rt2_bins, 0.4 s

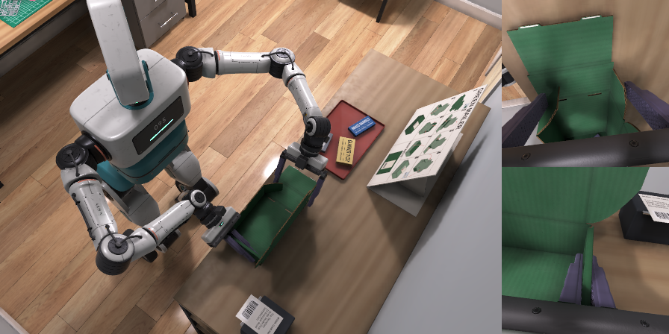R 572 -81 25, 87 3 -49, 3 -100 -1, 9. L 546 175 44, 10 -50 -86, 100 7 7, 128. Base. Camera 794 -418 1348, -28 39 -88, 79 62 2

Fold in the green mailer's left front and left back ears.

0 128 128 128 128 128 128 255 118 121 129 130 118 125 56 128 128 128
